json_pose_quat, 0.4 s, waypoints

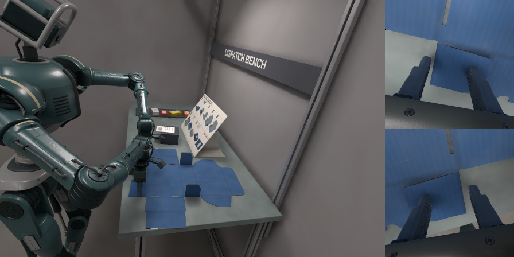R 403 -97 28, 0 -7 -100, 2 -100 7, 50. L 404 101 27, 0 6 -100, -1 -100 -6, 50. Base. Camera 442 -797 648, 19 89 -41, 98 -14 14
{"right": {"position": [0.403, -0.097, 0.028], "rotation": [0.036, 0.999, 0.009, -0.002], "gripper": 0.050}, "left": {"position": [0.404, 0.101, 0.027], "rotation": [0.028, -1.000, 0.004, 0.002], "gripper": 0.050}, "base": [0.000, 0.000, 0.000]}

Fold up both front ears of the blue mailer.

{"right": {"position": [0.403, -0.108, 0.096], "rotation": [0.017, 1.000, 0.008, 0.000]}, "left": {"position": [0.404, 0.112, 0.096], "rotation": [0.011, -1.000, 0.001, 0.002]}}
